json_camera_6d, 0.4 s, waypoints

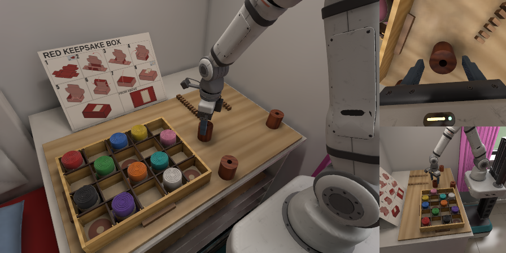R 59 -9 761, -5 73 68, 30 -64 71, 76. Base. Camera 593, 5 -73 -68
{"arm": {"position": [0.059, -0.009, 0.761], "rotation": [-0.953, -0.236, 0.189, 0.299, -0.640, 0.708], "gripper": 0.076}, "base": [0.000, 0.000, 0.000]}

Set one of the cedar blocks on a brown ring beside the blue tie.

{"arm": {"position": [0.058, -0.007, 0.763], "rotation": [-0.953, -0.236, 0.189, 0.299, -0.640, 0.708], "gripper": 0.023}, "base": [0.000, 0.000, 0.000]}
